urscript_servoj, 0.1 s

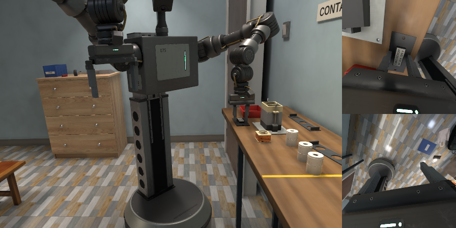R joints -23 136 20 106 -66 37 131, 448 -472 1064, 0 0 -100, 0 -100 0, 110. L joints 109 15 -124 120 -56 3 -34, 436 139 837, 0 0 -100, -68 -73 0, 40. Torso joints 660. Base. Camera 1037 -747 1160, -76 60 -27, 63 78 -5
servoj([-0.3939, 2.3710, 0.3408, 1.8472, -1.1573, 0.6410, 2.2879]) # right
rq_move(0) # right
servoj([1.9039, 0.2683, -2.1650, 2.0863, -0.9849, 0.0497, -0.5884]) # left
rq_move(163) # left
set_torso([0.660])
set_base([0.000, 0.000, 0.0000])

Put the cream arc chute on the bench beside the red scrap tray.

servoj([-0.3924, 2.3702, 0.3405, 1.8488, -1.1576, 0.6404, 2.2884]) # right
servoj([1.9316, 0.2747, -2.1505, 2.1004, -0.9941, 0.0753, -0.5789]) # left
set_base([0.000, 0.000, -0.0001])
